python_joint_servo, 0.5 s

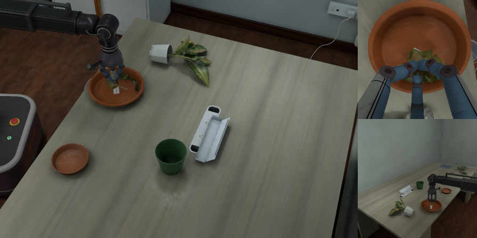R joints 10 139 139 -1 -90 -115, 755 -124 72, -1 -1 -100, -26 96 -1, 1, tips 0 -6 147, 8 4 146, -10 5 147. Torso joints 500. Camera 1061 -1453 1389, -3 65 -76, 100 4 0
arm.servo_j([0.171, 0.139, 0.139, -0.012, -1.578, -2.009])
arm.gripper.move(0.001)
arm.move_thumb(0.000, -0.006, 0.147)
arm.move_index(0.008, 0.004, 0.146)
arm.move_middle(-0.010, 0.005, 0.147)
torso.move(0.500)

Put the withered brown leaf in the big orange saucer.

arm.servo_j([0.159, 0.140, 0.140, 0.000, -1.576, -1.996])
arm.gripper.move(0.000)
arm.move_thumb(0.000, 0.002, 0.142)
arm.move_index(-0.003, -0.002, 0.139)
arm.move_middle(0.002, -0.002, 0.140)
